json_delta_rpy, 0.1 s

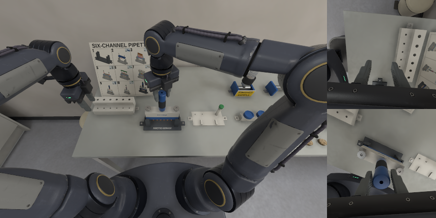R 378 -34 1012, 0 0 -100, 41 -91 0, 39. L 396 265 977, 0 0 -100, 100 -9 0, 42. Base. Head -6 55. Camera 43 -6 1408, 56 -6 -82, -10 -100 0

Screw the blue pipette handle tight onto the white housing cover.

{"right": {"grip": 0.23}, "left": {"grip": 0.39}}
